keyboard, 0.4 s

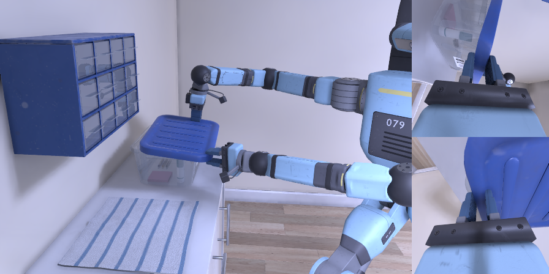R -38 373 1412, -11 99 10, -11 8 -99, 21. L 19 425 1110, -88 5 48, -5 -100 0, 25. Camera 557, 0 31 95, 100 0 0

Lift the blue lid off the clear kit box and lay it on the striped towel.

R> a2 r6 s6 k2 l2 x21 L> a1 r21 s7 k2 l3 x25
